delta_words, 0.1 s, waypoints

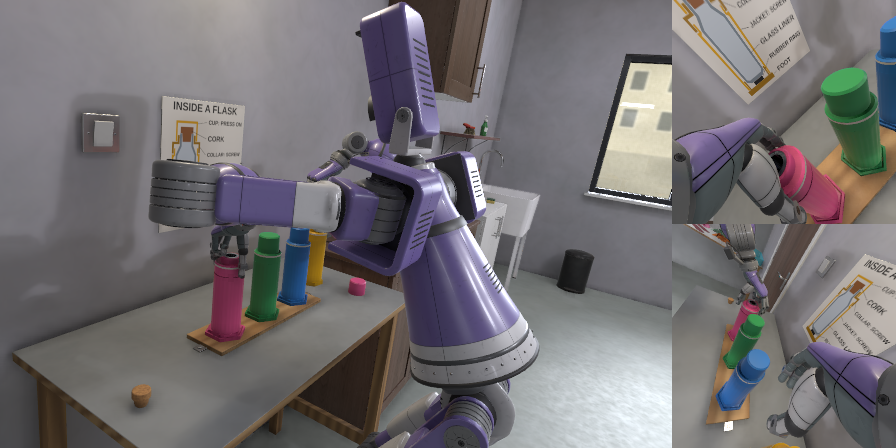R -19 274 1306, 0 100 0, -89 0 -45, 47, tips 15 16 124, 24 78 125, 6 78 125, -10 41 66. L -207 382 977, 1 100 -1, 72 -1 -69, 79, tips 15 0 124, 24 -94 125, 6 -94 125, -10 -40 66. Base. Camera 571, 3 24 97, 99 -13 0

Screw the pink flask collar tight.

R right 0 tipaway 0 close 1t500501500i500499500m500499500r500500499 L left 1 away 1 ccw 37 open 1t500500500i500500500m500500500r500500500 B500500500
